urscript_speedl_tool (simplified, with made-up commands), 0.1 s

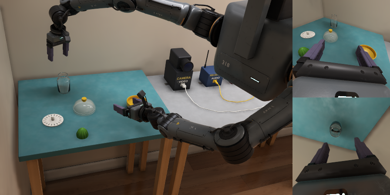R -368 689 1346, -9 99 7, -64 0 -77, 76. L -21 772 1096, -64 25 73, 76 5 65, 94. Base. Camera 911, 5 55 83, 100 -9 0

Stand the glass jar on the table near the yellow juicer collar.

right: speedl(in_tool([-0.027, -0.066, 0.082, 0.12, -0.07, 0.50]), a=5)
right: rq_move(49)
left: speedl(in_tool([-0.031, 0.034, 0.096, 0.15, 0.06, -0.14]), a=5)
left: rq_move(0)
set_base([0.000, 0.000, 0.00])
